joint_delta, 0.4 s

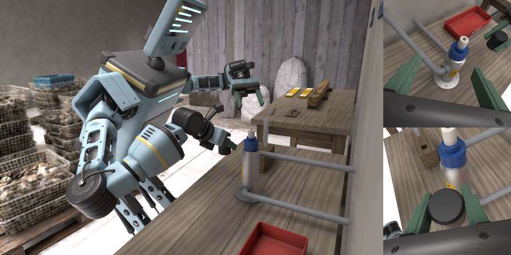R joints 67 55 -29 132 -99 64 -5, 459 -147 236, 37 72 -59, 89 -45 1, 41. L joints 112 49 -65 123 -97 55 14, 500 64 331, 39 -72 -57, -88 -47 -1, 75. Torso joints 361. Base. Camera 659 -931 566, -37 88 -31, 93 37 -5

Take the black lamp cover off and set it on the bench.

R328559502460549385279490 L496403445487377490599500 T498 B500500500
